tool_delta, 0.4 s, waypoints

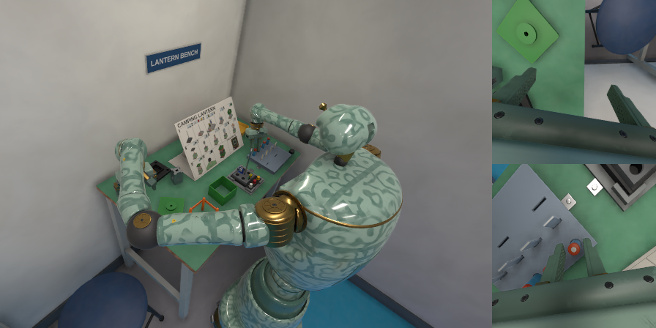R 228 861 1054, 14 94 -31, -90 -1 -43, 28. L -249 777 595, 0 100 1, -76 1 -64, 110. Base. Camera 923, 14 67 73, 98 -20 0

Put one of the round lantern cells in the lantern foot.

R500501500501500500482 L500500500499501500500 B500500500
